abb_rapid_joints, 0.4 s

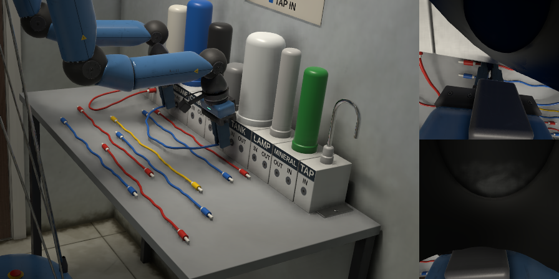R joints 5 6 88 1 -79 -4, 528 -248 53, 25 0 -97, -1 -100 0, 13. L joints -21 11 81 -5 -78 21, 534 59 53, 26 -1 -97, -1 -100 1, 12. Torso joints 737. Base. Camera -357 -1496 684, 52 77 -38, 84 -53 9
T_ROB_R: MoveAbsJ [4.8,6.0,87.9,1.3,-79.4,-4.2], vmax, fine, tool0;
T_ROB_R: g_MoveTo 12.6;
T_ROB_L: MoveAbsJ [-21.1,11.3,81.1,-4.7,-78.3,21.2], vmax, fine, tool0;
T_ROB_L: g_MoveTo 12.3;
Set_torso [736.8];
Set_base [0.0,0.0,0.0];

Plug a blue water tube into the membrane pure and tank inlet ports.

T_ROB_R: MoveAbsJ [4.7,9.9,82.6,1.2,-78.0,-4.1], vmax, fine, tool0;
T_ROB_R: g_MoveTo 0.0;
T_ROB_L: MoveAbsJ [-20.2,15.1,75.5,-4.5,-76.5,20.4], vmax, fine, tool0;
T_ROB_L: g_MoveTo 0.0;
Set_base [-0.8,0.1,0.0];
